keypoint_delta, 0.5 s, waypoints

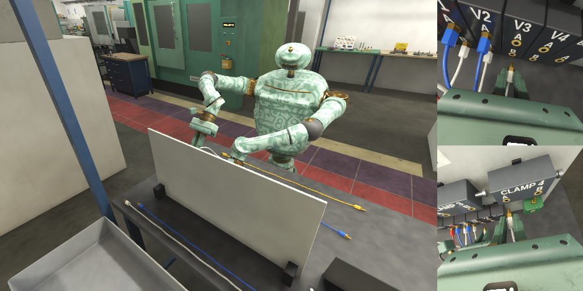R -103 463 740, -39 76 -52, -80 1 60, 15. L 12 633 654, -38 76 -52, -80 1 60, 15. Base. Camera 701, -1 52 86, 100 1 0

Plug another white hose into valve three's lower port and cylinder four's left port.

R490498485489501509512501492 L493498484511500490487500508 B500500500
